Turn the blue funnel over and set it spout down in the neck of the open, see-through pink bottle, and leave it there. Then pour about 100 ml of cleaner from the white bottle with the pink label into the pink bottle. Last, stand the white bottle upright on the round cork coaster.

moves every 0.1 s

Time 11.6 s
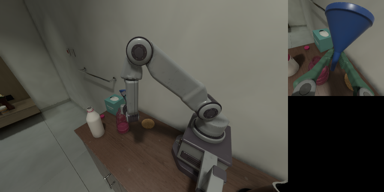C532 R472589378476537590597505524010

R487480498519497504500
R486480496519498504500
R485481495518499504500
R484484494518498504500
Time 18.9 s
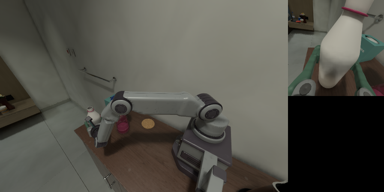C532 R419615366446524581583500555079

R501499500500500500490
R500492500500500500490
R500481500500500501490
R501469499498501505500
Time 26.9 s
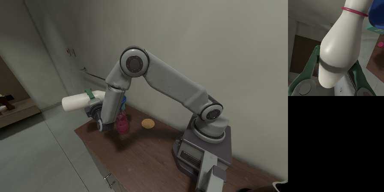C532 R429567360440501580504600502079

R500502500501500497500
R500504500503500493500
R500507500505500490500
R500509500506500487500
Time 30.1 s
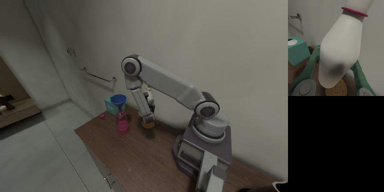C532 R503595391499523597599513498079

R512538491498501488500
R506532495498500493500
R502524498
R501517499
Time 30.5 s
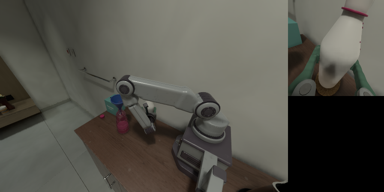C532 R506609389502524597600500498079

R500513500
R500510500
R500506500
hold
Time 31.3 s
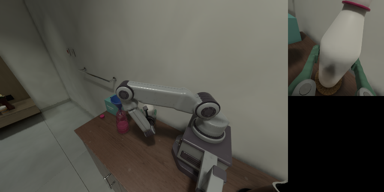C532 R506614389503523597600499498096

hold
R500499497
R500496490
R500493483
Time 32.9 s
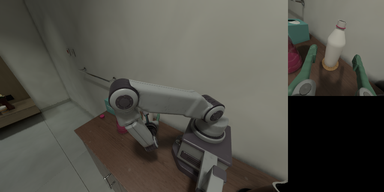C532 R506601365503523597600499498100

R500500500499500500500
hold
R500500500500500500500
hold
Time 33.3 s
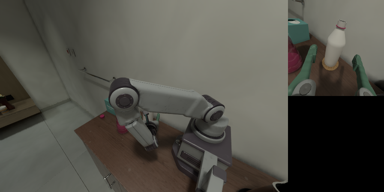C532 R506601365503524597600499497100

hold
hold
hold
hold
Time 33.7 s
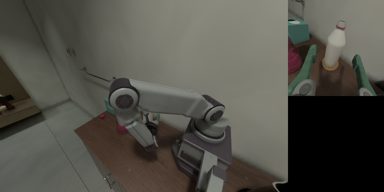C532 R506601365503524597600499498100

hold
hold
hold
hold
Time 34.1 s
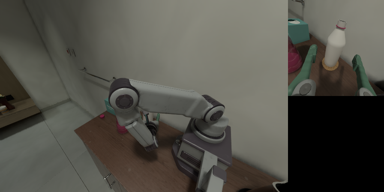C532 R506601365503524597600499498100

done
